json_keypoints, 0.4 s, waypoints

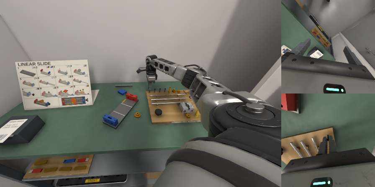R 496 -518 59, 0 0 -100, 78 -63 0, 7. L 420 262 301, 0 0 -100, 0 100 0, 110. Base. Head -43 36. Camera 104 -60 445, 59 -55 -59, -68 -73 0
{"right": {"points": [495.4, -518.1, 178.9, 485.1, -509.7, 58.9, 506.2, -526.9, 59.0]}, "left": {"points": [420.1, 261.6, 421.1, 420.1, 326.6, 301.1, 420.3, 196.6, 301.1]}, "base": [0.0, 0.0, 0.000], "head": [-0.749, 0.628]}

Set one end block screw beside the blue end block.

{"right": {"points": [491.2, -496.5, 211.2, 484.1, -490.2, 91.2, 499.1, -503.5, 91.3]}, "base": [-0.1, 0.0, 0.000]}
